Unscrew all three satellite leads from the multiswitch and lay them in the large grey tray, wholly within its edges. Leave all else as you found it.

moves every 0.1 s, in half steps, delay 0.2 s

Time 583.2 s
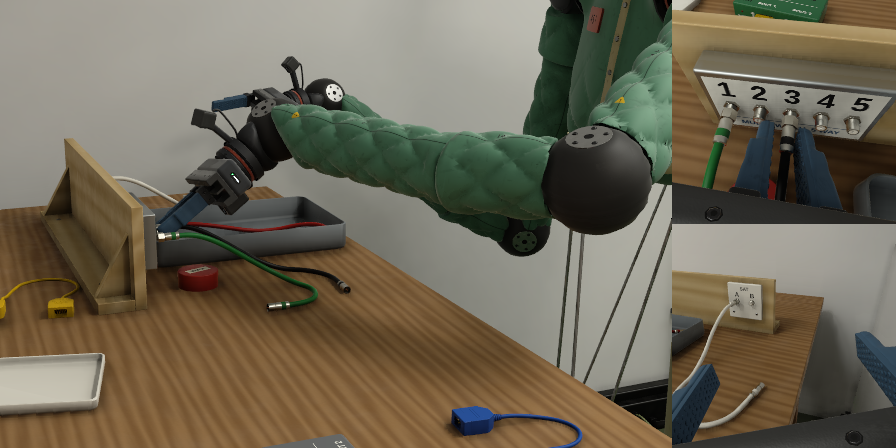C515 R449579750420507440441474576110e598644796 L439595602433554449465538586017e565558541

L495492495425496466500
L495494497445498475500
L496494499465498484500
L500494498483498493500
hold
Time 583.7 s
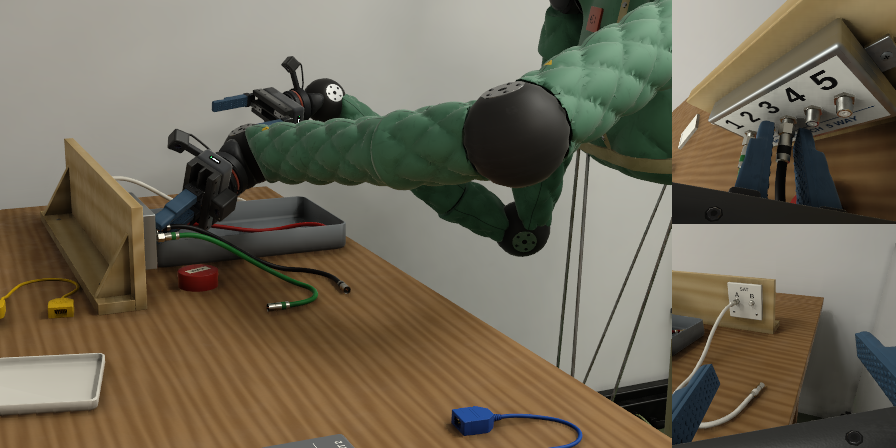C515 R449579750420507440441474576110e598644796 L437593601446531422481586547017e549550551

hold
L502498500500500500500
L502498500500500500483
L500498500509500505500
L500500502524502510500
L502500502552502522500
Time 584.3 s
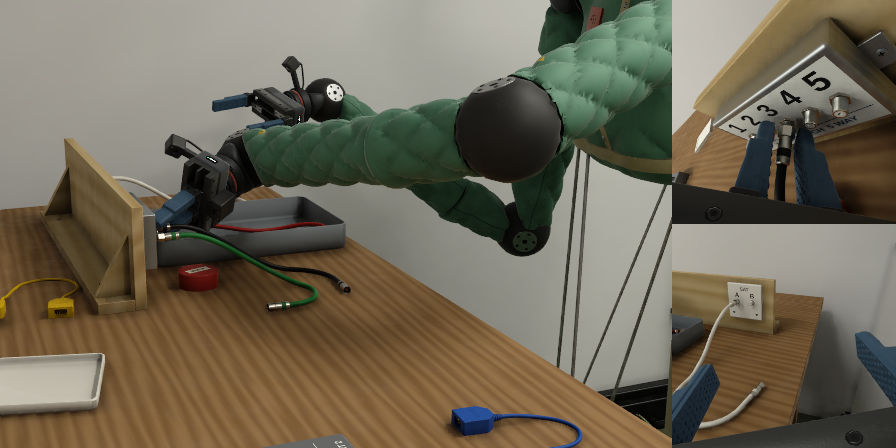C515 R450579750420507440441474576110e598644796 L437594601446531421480586547012e549550552

L500500502581500533500
L500502502598498541500
L500500502605498546500
L500500502609498547500
L500498502607498545500
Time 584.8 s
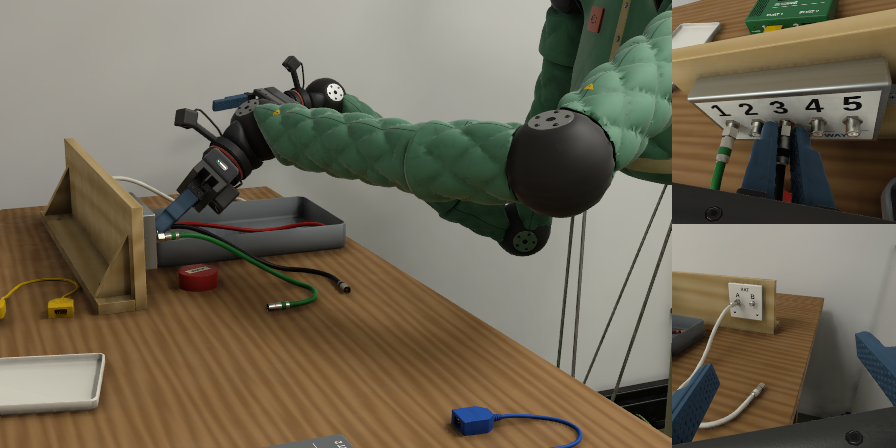C515 R450579750420507440441474576110e598644796 L437594602432559456464525590012e567561540

L501496504607496545500
L505494503600496540500
L507494503581498533500
L509494503556498521500
L509496503528498510500
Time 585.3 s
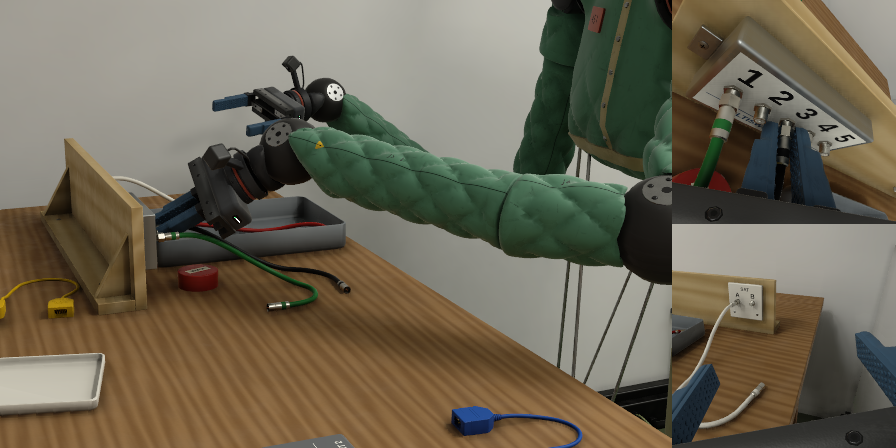C515 R450579750420507441441474576110e598644797 L436594603411545507473434570012e592577533

L509496503509498503500
hold
hold
hold
L510496500498500498510
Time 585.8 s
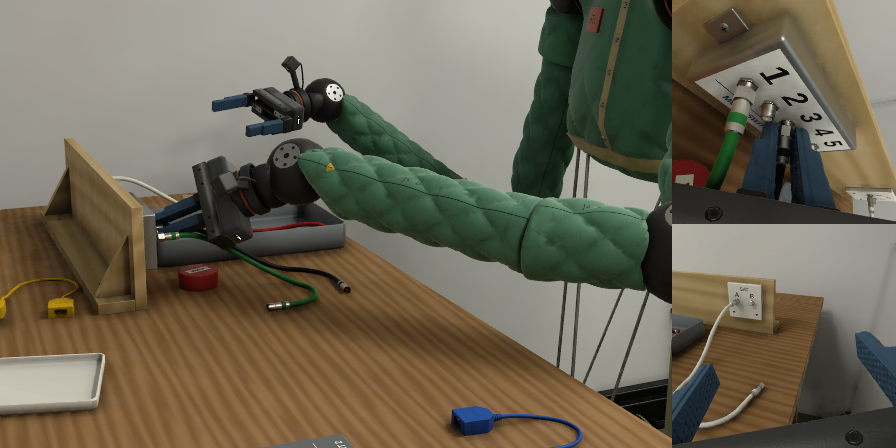C515 R449579750420507440441474576110e598644796 L436594603409539512475425561012e596580534

L510498500489498496505
L512498500469498487500
L509500503448500478500
L506500501420500469500
L504500501400498460500
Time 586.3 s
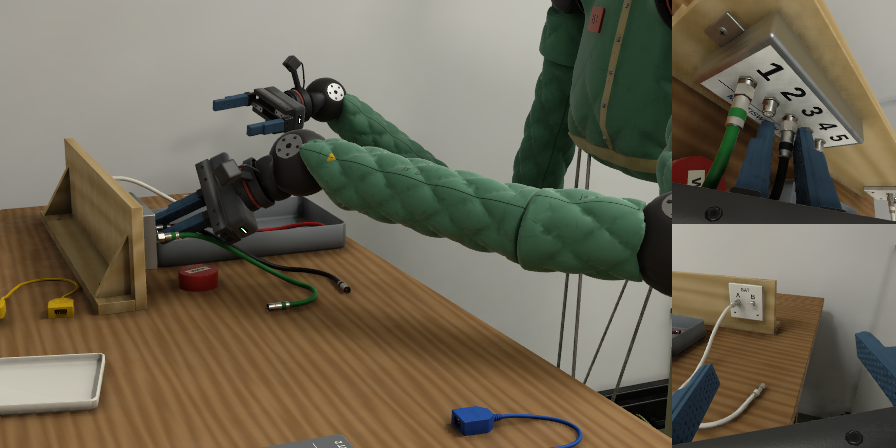C515 R450579749420507440441474576110e598644796 L438594603412548502469441575017e591575532

L504498499391498455500
L504496497391500453500
L503492495393498455500
L499490494400498458500
L497492496413498462500
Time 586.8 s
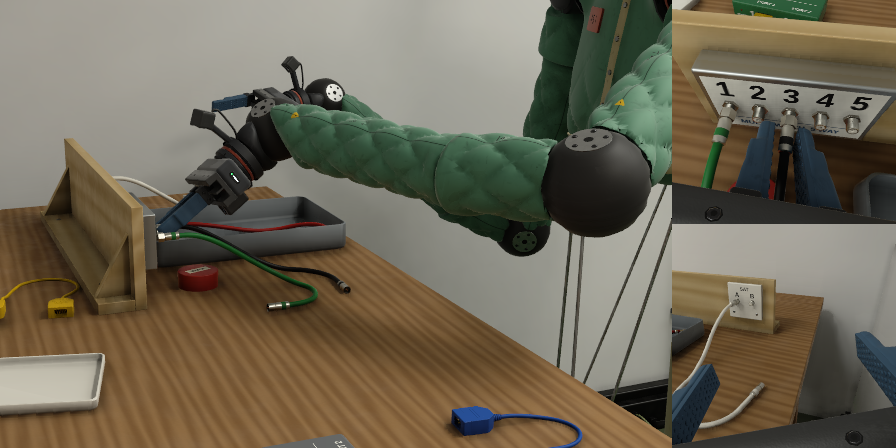C515 R449579750420507440441474576110e598644796 L439595602434555449465537586017e565559541

L495494495426498468500
L495494497445498477500
L497494496463498484500
L500496498483498493500
hold
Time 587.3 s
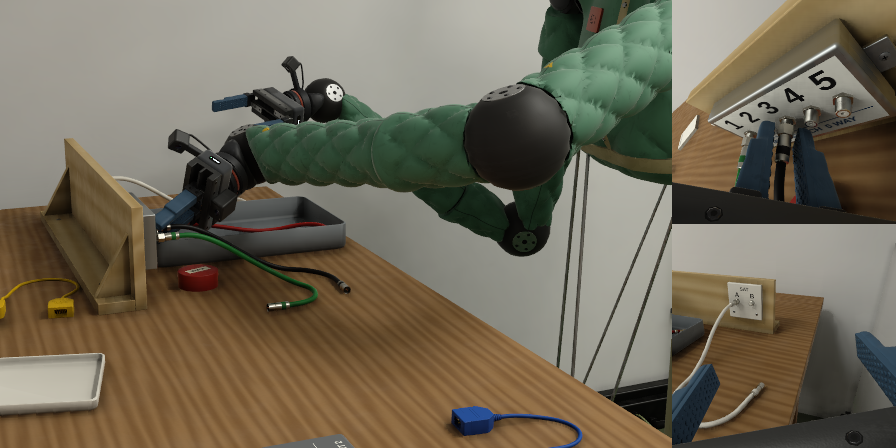C515 R449579750420507440441474576110e598644796 L437593601446531422481586547017e550550551

L502496500500500500500
hold
L502498500502500500483
L500498502511500504500
L500498502524500510500
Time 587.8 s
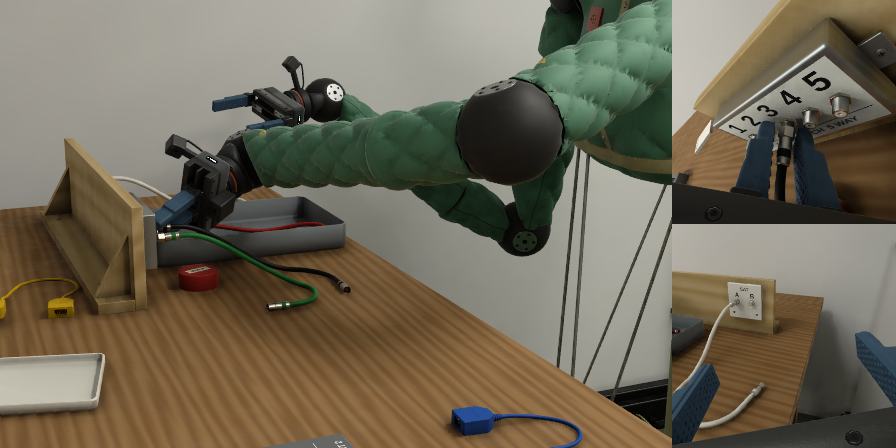C515 R450579750420507440441474576110e598644796 L437594601446530421481587545017e549550552

L502500502552500522500
L502500502579500534500
L502502502598500543500
L500502502607500545500
L501500504607498545500
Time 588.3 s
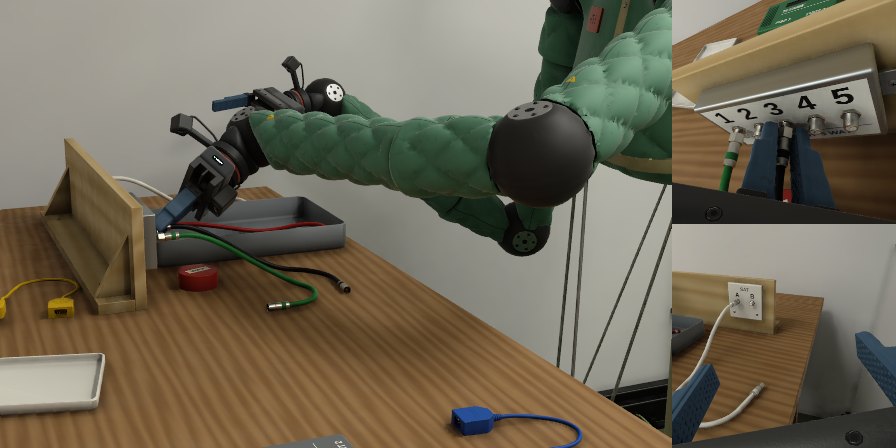C515 R450579750420507440441474576110e598644797 L437594601436554445466545583011e562558544

L501498504607498545500
L503498506609498545500
L505496505602496540500
L507494505580496531500
L509496505554498521500
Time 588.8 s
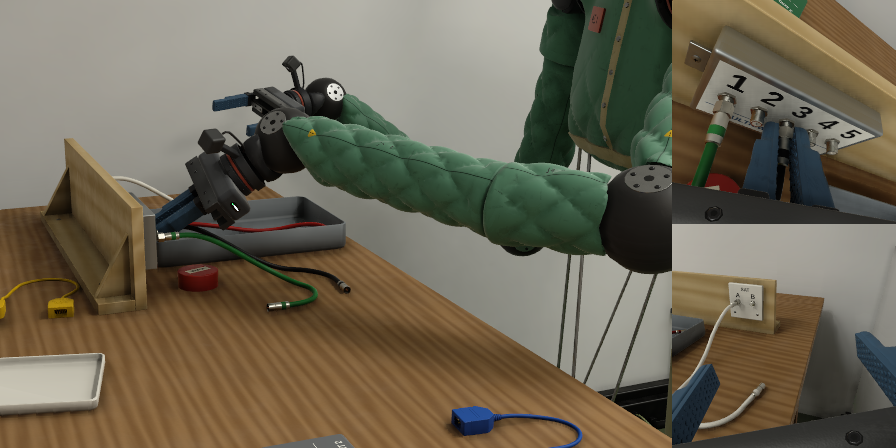C515 R450579749420507440441474576110e598644797 L436594603413550501469445578011e589574533

L509496505528498510500
hold
L509498503502500500500
hold
hold
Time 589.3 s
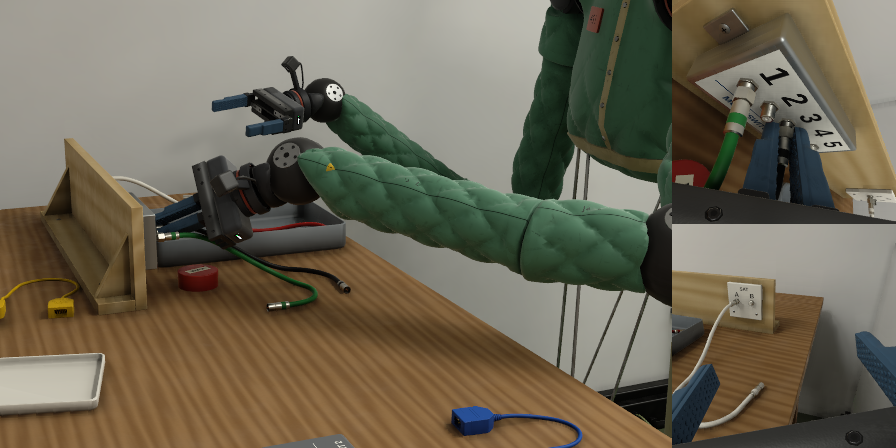C515 R449579750420507440441474576110e598644797 L436594603409539511475424561010e596581534

L511498502495500497510
L511498502487500494507
L513498504469500487500
L509498503448498478500
L504498501420498469500
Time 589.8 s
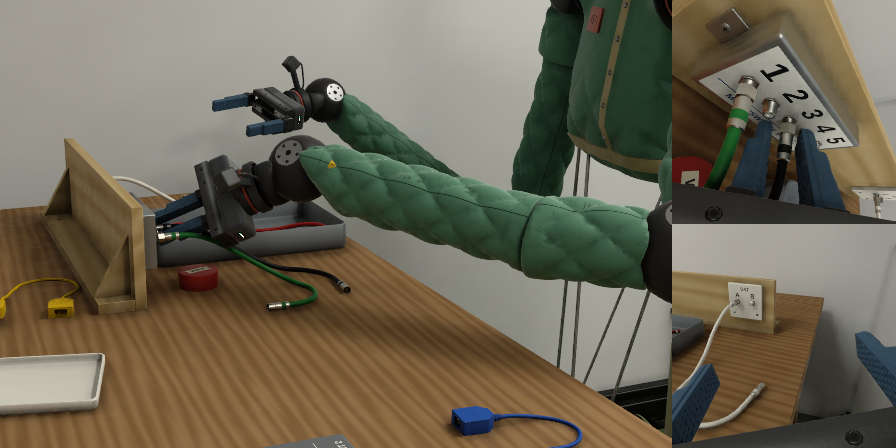C515 R450579749420507440441474576110e598644796 L438594603411544507472432568018e594578533

L504500499400500460500
L504498497391500455500
L504496497389500451500
L504494497391498453500
L501492496400498458500
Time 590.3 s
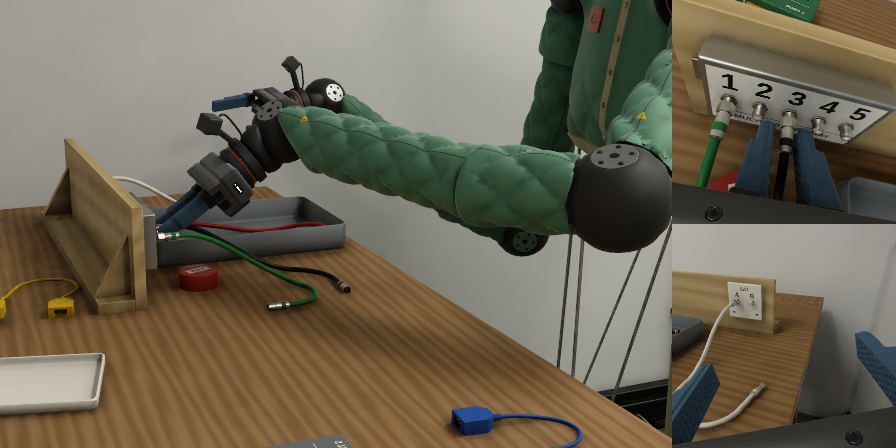C515 R449579750420507441441474576110e598644796 L439595602429558460463518591017e570562539

L497492494413498462500
L493492495426498468500
L495494497445498477500
L498494498463498484500
L500496498483498493500
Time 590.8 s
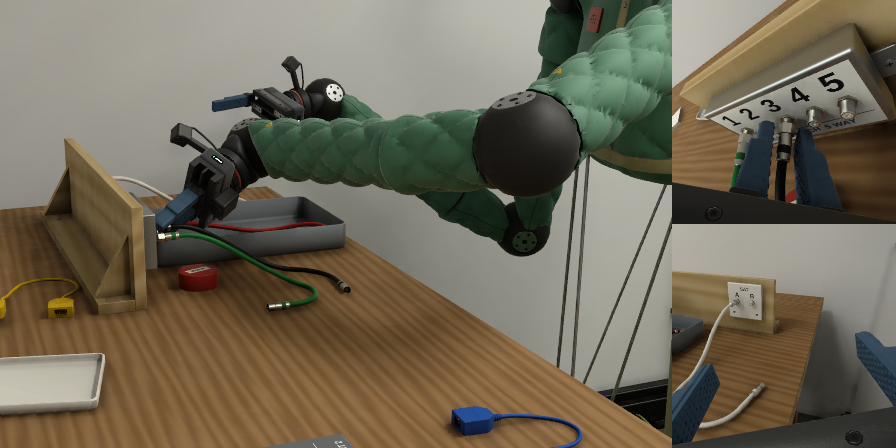C515 R449579750420507440441474576110e598644796 L437594601445534424479583552017e551552551

hold
L502498500500500500500
hold
L502498500502500500483
L502498500509500505500
L502498500522500511500
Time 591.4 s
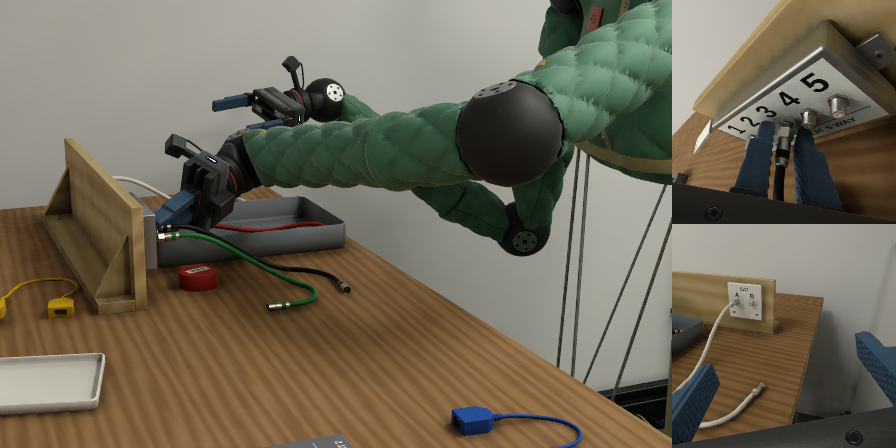C515 R450579750420507440441474576110e598644796 L437593601446530421481587545012e549551552

L502500500552500522500
L502502502581500533500
L502502502600500542500
L501500504604498544500
L501498504609498547500
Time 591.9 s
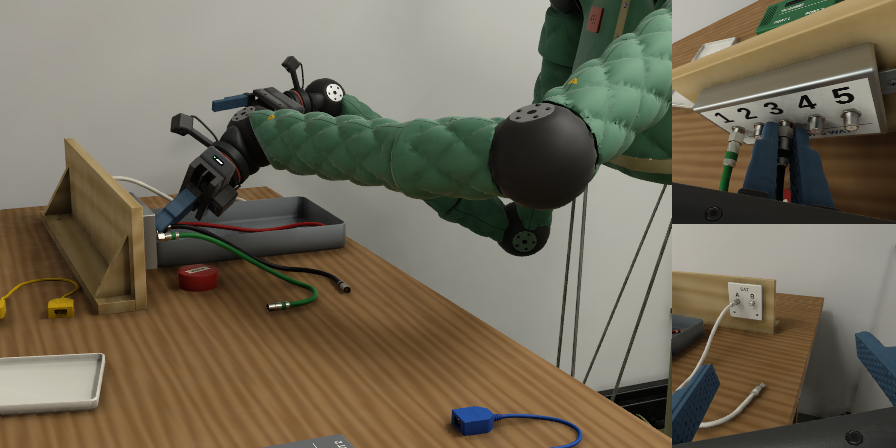C515 R450579750420507440441474576110e598644796 L437594601436554445467546583011e562559544

L501498504609496547500
L501496506607496545500
L503494506600496540500
L505494505578498532500
L507494505554498521500
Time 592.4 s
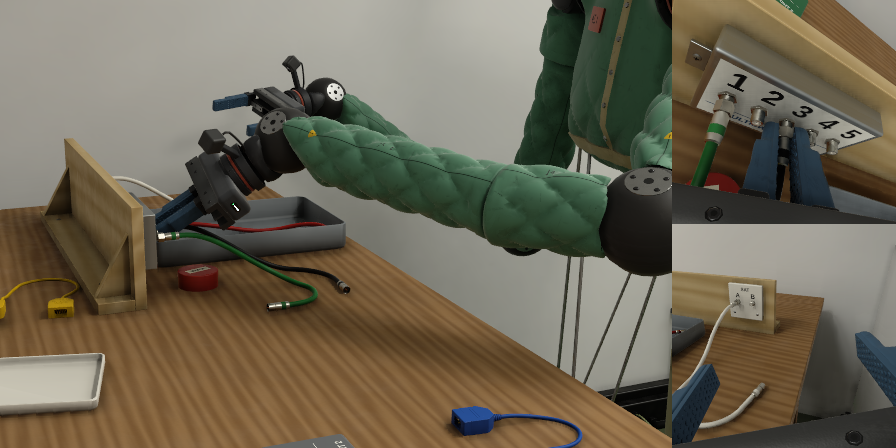C515 R450579749420507440441474576110e598644797 L436594603413550501469445577010e589575534

L509494505528498510500
hold
L509496503502500500500
hold
L509496503
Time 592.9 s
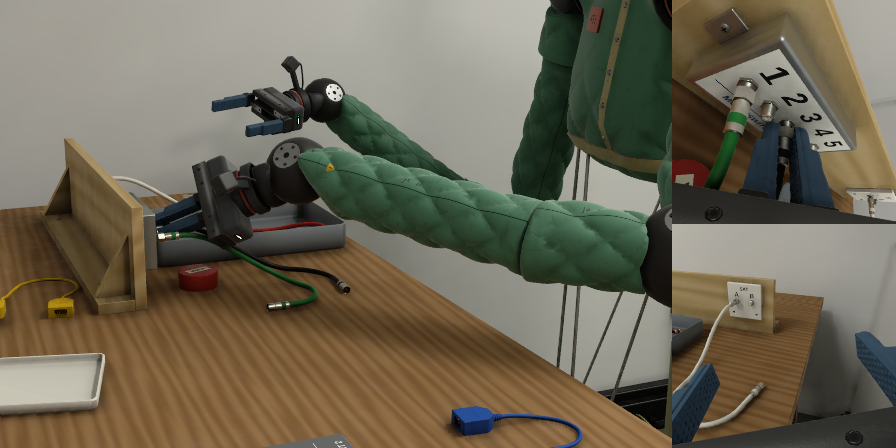C515 R449579750420507440441474576110e598644797 L436594603409540512475425561010e596581534

hold
L509496503498500500510
L509496503496500499507
L511496502489500496500
L507498503469498487500
L505500503448498478500
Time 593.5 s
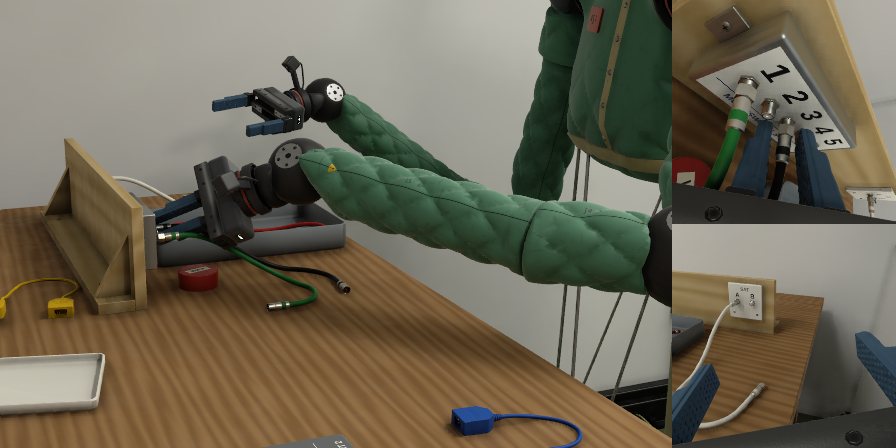C515 R450579749420507440441474576110e598644796 L437594603409540511475426562020e596580534

L504500501422500468500
L506500499400500458500
L506496497391498453500
L506494497391498455500
L503494495393498455500
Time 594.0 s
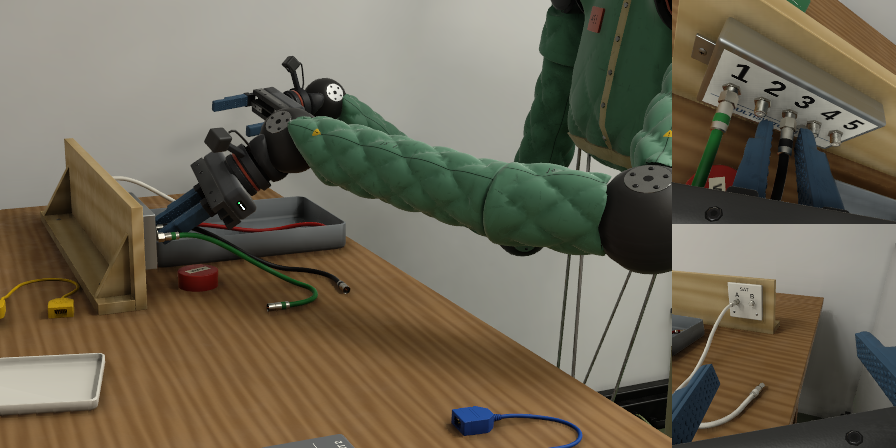C515 R450579750420507441441474576110e598644796 L438595603422559477463486592017e576566537

L499494496399498456500
L497492496410498460500
L495492495426498468500
L495494495447498476500
L497494496463498484500
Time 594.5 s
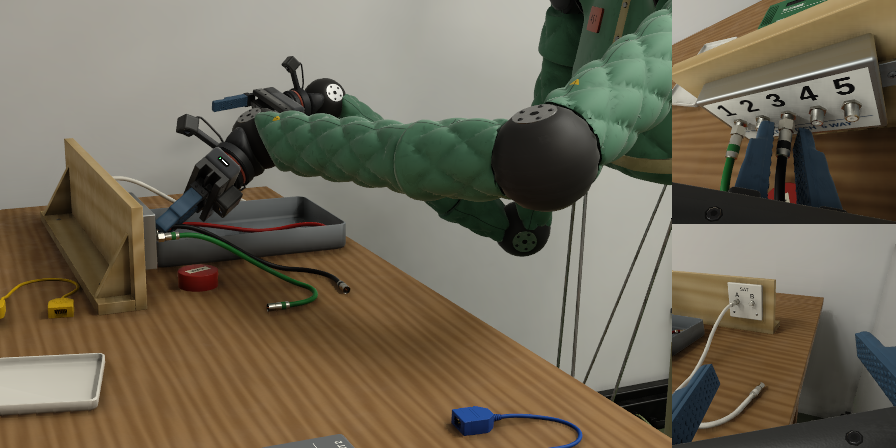C515 R449579750420507440441474576110e598644796 L438594601442541429474573563017e553554549

L500496498483498493500
hold
L502498502500500500500
hold
hold
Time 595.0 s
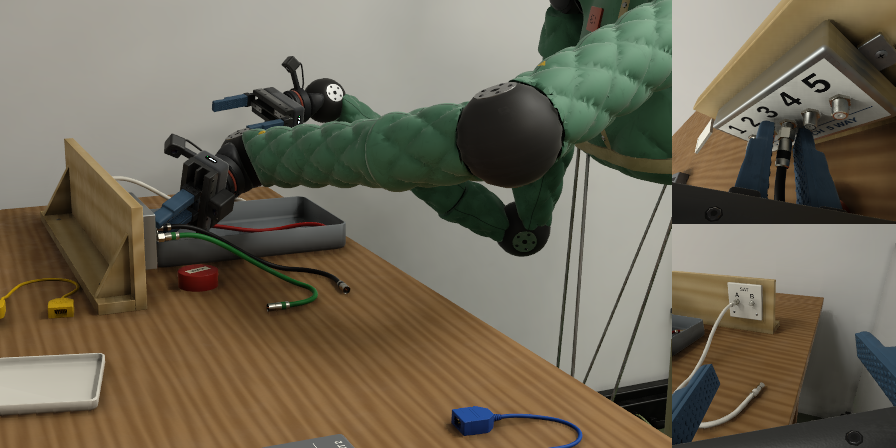C515 R450579750420507440441474576110e598644796 L437593601447529421481587545017e549551552

hold
hold
L500498502
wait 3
L504498499509500505483
L504498499524500510500
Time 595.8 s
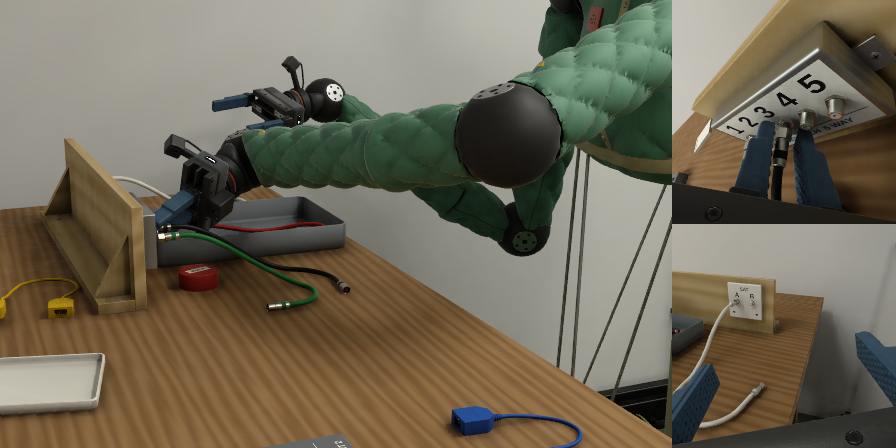C515 R450579750420507440441474576110e598644796 L437594601447529421481587545017e549551553

L502500500552500522500
L500498502579500534500
L501502504598500541500
L499500504607500545500
L499500506609500547500
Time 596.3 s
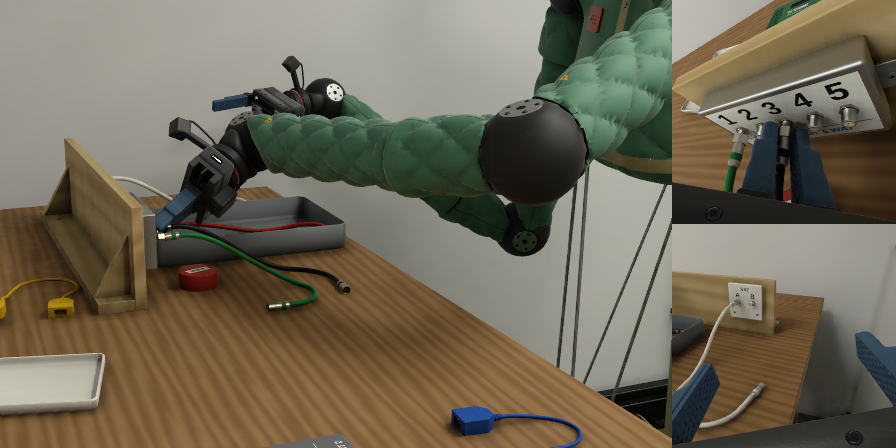C515 R450579750420507440441474576110e598644796 L437594601439551439468555577011e562559544

L499498506609498547500
L499496508607496545500
L501494508602496542500
L505494507578498532500
L505494507554498521500
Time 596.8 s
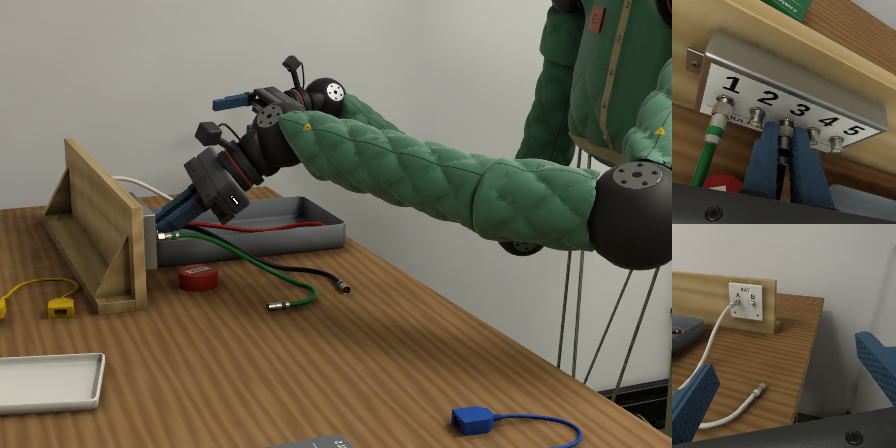C515 R450579749420507440441474576110e598644797 L436594603415553496467453582011e589575534

L507496507528498512500
L507496507511500504500
L507496505502500500500
hold
L502496502500500500500
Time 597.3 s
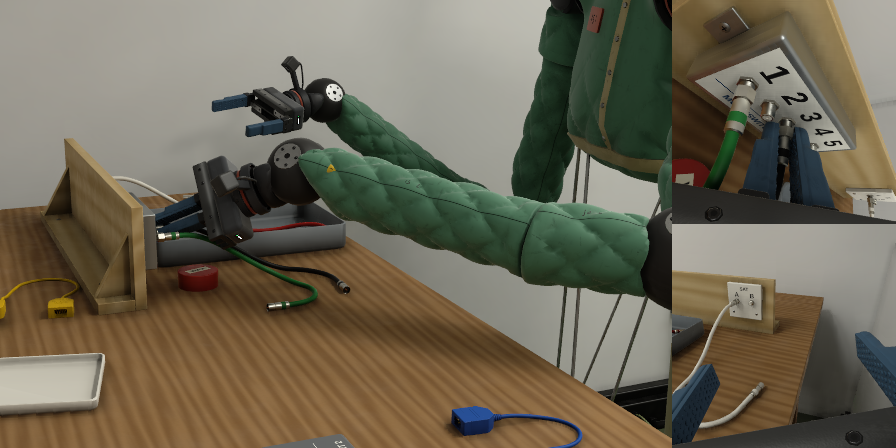C515 R449579750420507440441474576110e598644797 L436594603409539512475424561010e596582535

hold
hold
hold
L502496502
hold
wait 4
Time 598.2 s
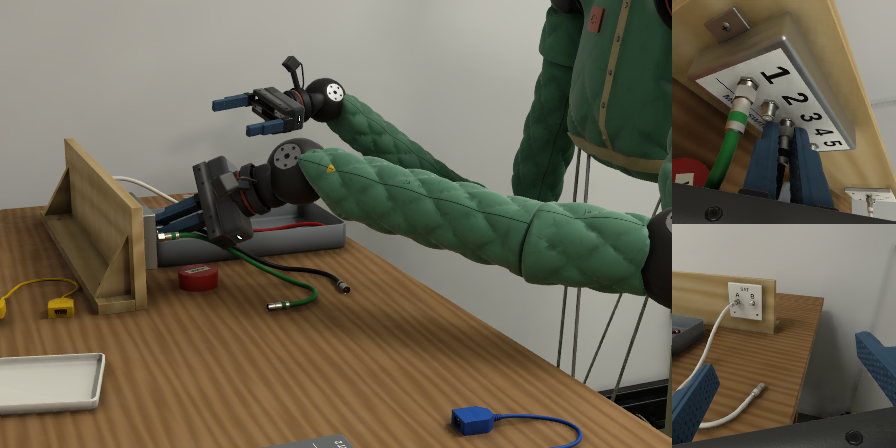C515 R450579749420507440441474576110e598644796 L436594603409539511475424560010e596582535

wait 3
L505496503496500499510
L507498507489500496507
L509498507469500487500
L509498505446500479500
L506498501420500469500
L506500499402500459500
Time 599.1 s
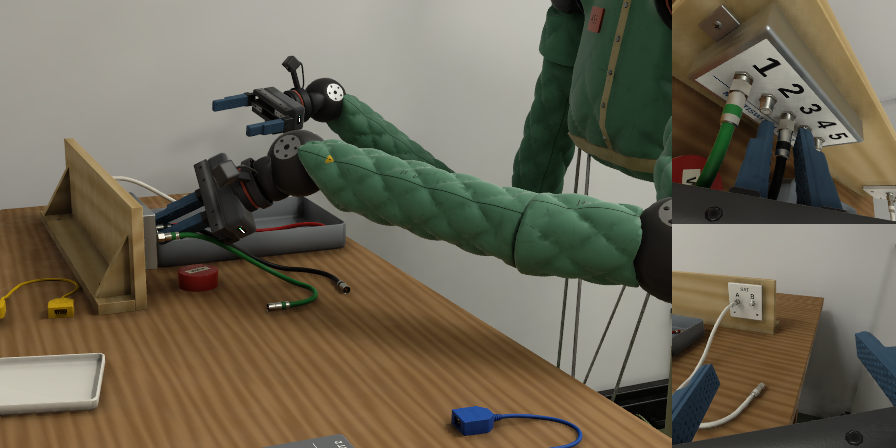C515 R450579749420507441441474576110e598644796 L438594604413548502469442575017e591576534

L506496499391498455500
L506496497391498455500
L504494497393498455500
L499492494399498456500
L497492494413498462500
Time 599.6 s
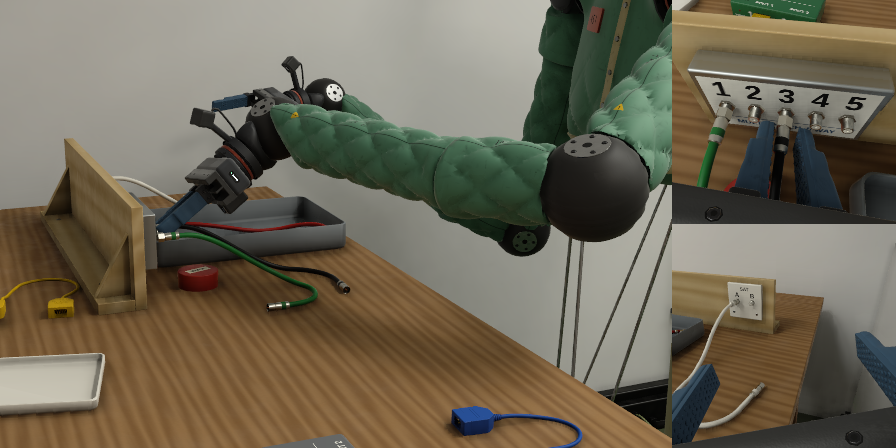C515 R449579750420507440441474576110e598644796 L439594602434555449465538586017e565561542

L495494495428498467500
L495494497447498476500
L498494498465498485500
L502498498481498493500
hold
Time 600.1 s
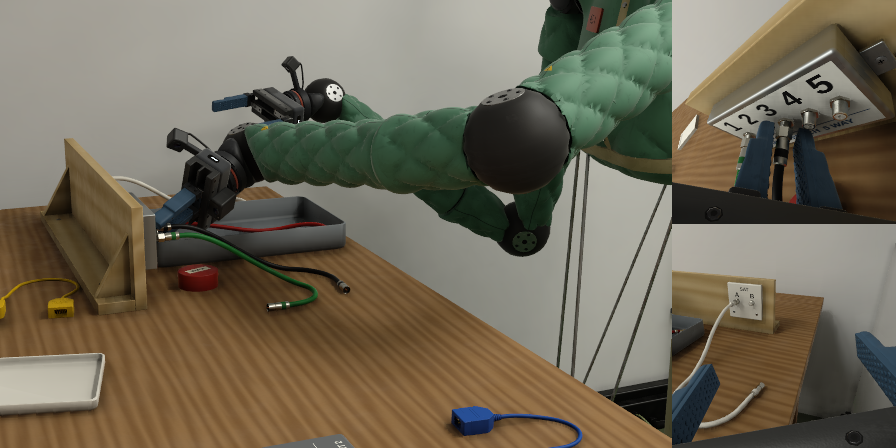C515 R450579750420507440441474576110e598644796 L437594601446531422481586547017e550552552

L502498500
hold
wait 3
L504498497
hold
hold
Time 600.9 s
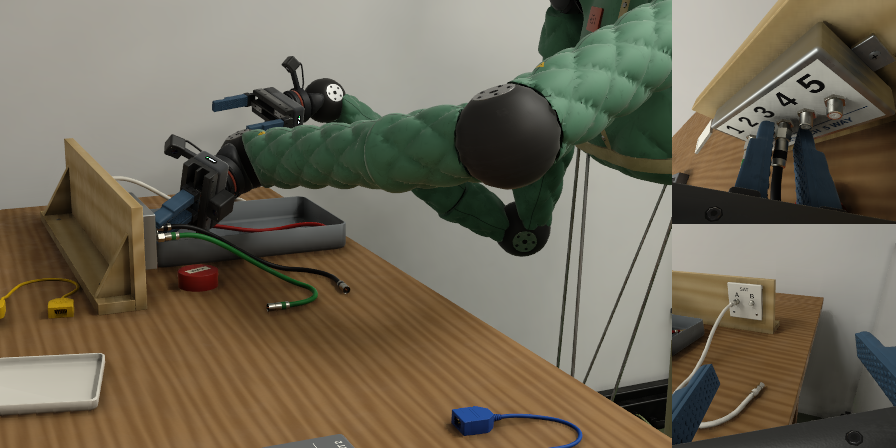C515 R450579750420507440441474576110e598644797 L437594601447529421481588545017e549552553

hold
L502496500511500504483
L502496502524502510500
L502498502552502522500
L501500504581500533500
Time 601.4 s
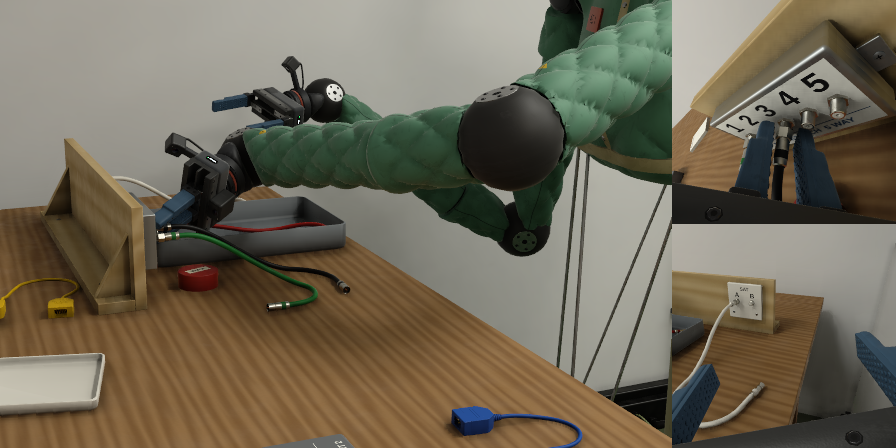C515 R449579750420507440441474576110e598644796 L437594601445534423479583552012e551553551

L501502504600500540500
L501500504607500545500
L501500506607498545500
L499498506609496545500
L501496508609498545500
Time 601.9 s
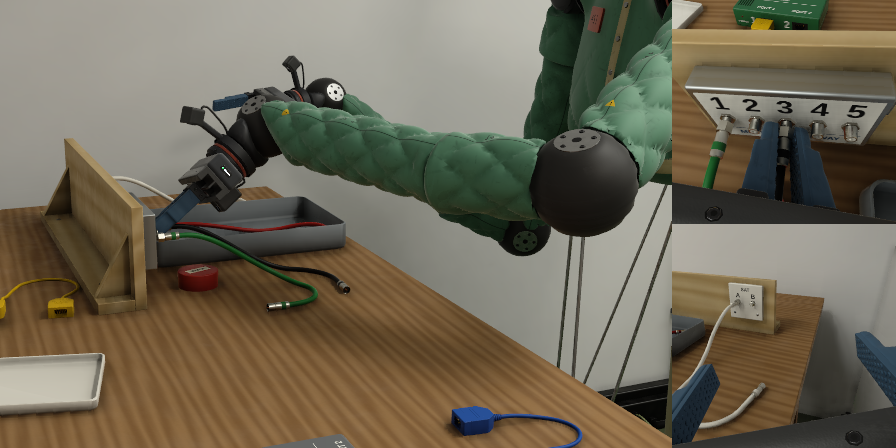C515 R450579749420507440441474576110e598644797 L437594602427560468463505593011e573565539

L503494508600498542500
L505494507580496531500
L507494507554498521500
L507496507528498512500
hold
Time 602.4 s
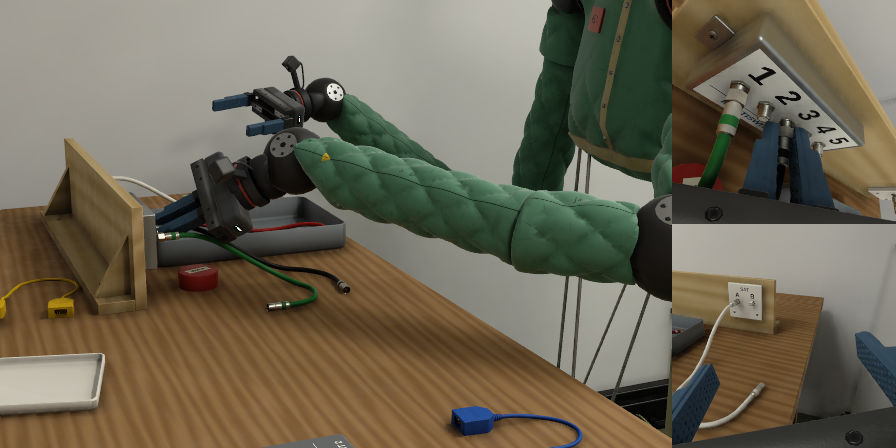C515 R449579750420507441441474576110e598644797 L436594603410541510474428564010e595581534

L507496505502500500500
hold
hold
L502496502
hold
hold
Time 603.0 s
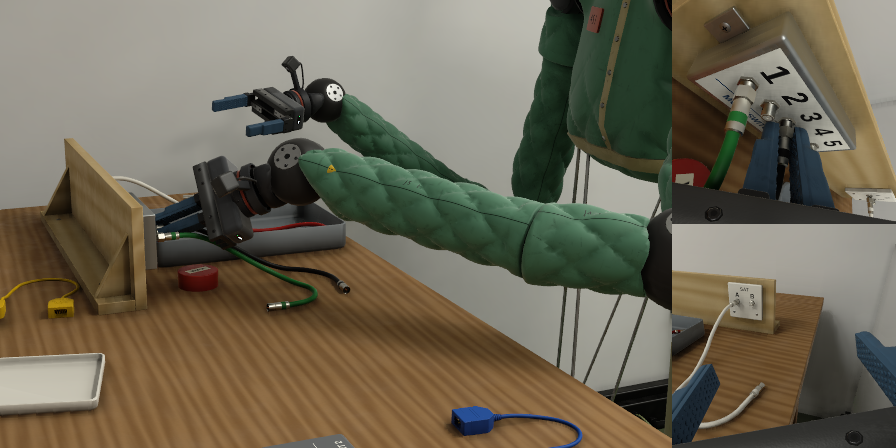C515 R450579750420507440441474576110e598644796 L436594603409539511475424561010e596582535

hold
L502496502
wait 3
L502496502500500500510
L505496503496500499507
L509498505489500496500
L511498504469500487500
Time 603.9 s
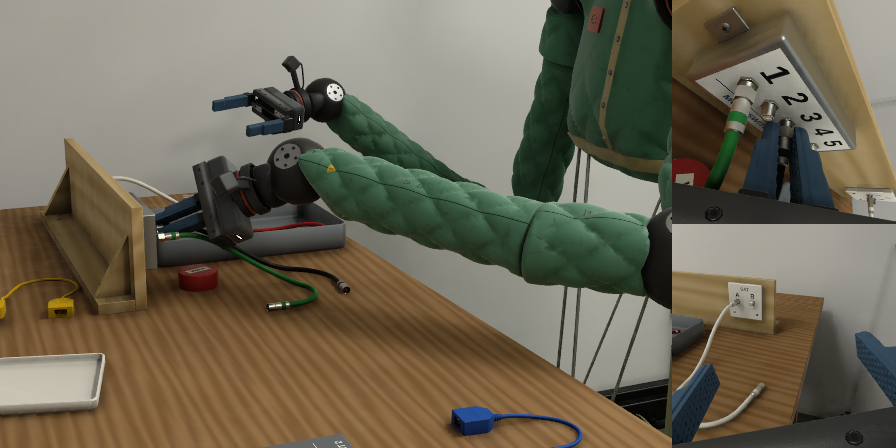C515 R450579749420507440441474576110e598644796 L436594603409540511475425561020e596582535

L511498502448500478500
L506498501422500468500
L506500501400500460500
L506498499391498455500
L506496497389498453500
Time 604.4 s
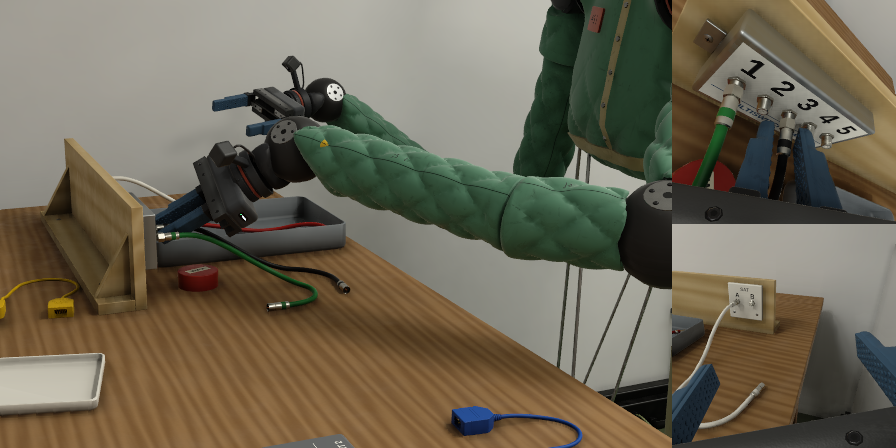C515 R450579750420507441441474576110e598644796 L438594603417555489465465587017e582570535

L503494495393498455500
L499492496400498458500
L497492496413498462500
L495492495428498467500
L495494495445498477500
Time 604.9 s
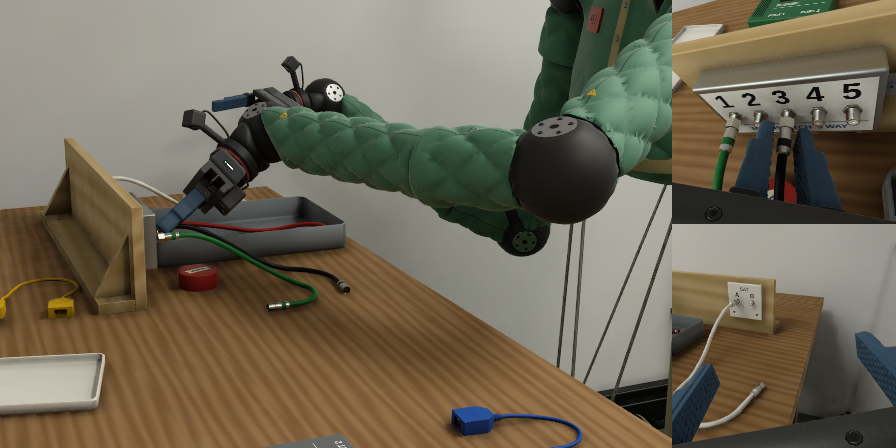C515 R449579750420507440441474576110e598644796 L438594602439546435470562573017e556556547

L498496498465498485500
L500498500483500493500
hold
hold
L502498500511500504483
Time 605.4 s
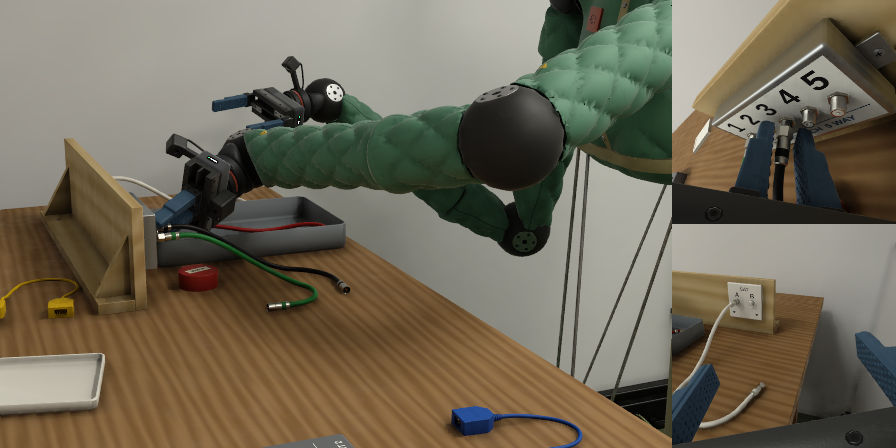C515 R450579750420507440441474576110e598644796 L437593601446529421481588545017e549552552

L502498500524500510500
L502500500552500522500
L500502502581500533500
L501502504598500541500
L501500504606498543500
